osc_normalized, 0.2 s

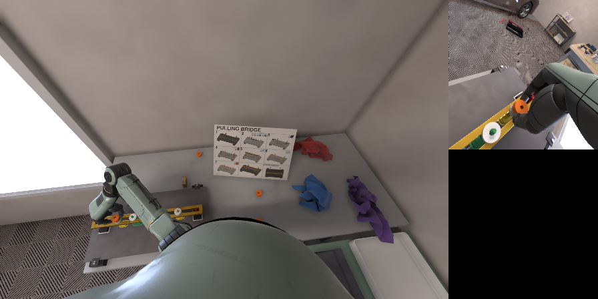R 269 524 131, 0 0 -100, -69 72 0, 14, tips 19 33 148, 20 80 150, 8 52 85, -13 49 75. Base. Head 10 53. Camera 104 13 948, 60 10 -80, 17 -98 0

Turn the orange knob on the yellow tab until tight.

[0.000, 0.000, 0.000, 0.005, 0.004, -0.326, 1.00, 0.004, 0.008, -0.002, 0.003, -0.011, -0.003, 0.000, 0.000, -0.014, 0.000, 0.003, -0.011, 0.000, 0.000, 0.000, 0.000, 0.000]
